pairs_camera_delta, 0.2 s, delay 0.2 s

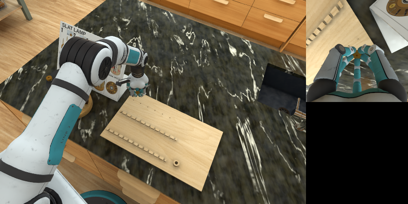R -82 -52 1082, -7 55 83, 48 -71 51, 20, tips 0 -18 147, 17 -5 146, 11 14 146, -10 15 147, -17 -5 148. Base. Camera 954, 7 -55 -83

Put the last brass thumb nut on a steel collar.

position x=-25 y=-42 z=-84 rotation rx=+1.0 ry=-9.7 rz=-14.6 grip=-15 thumb thumb_x=+0 thumb_y=+7 thumb_z=-3 index index_x=-9 index_y=+4 index_z=-5 middle middle_x=-7 middle_y=-8 middle_z=-4 ring ring_x=+4 ring_y=-10 ring_z=-5 little little_x=+13 little_y=+4 little_z=-7 | base forward=+0 left=+0 turn_left=+0.0
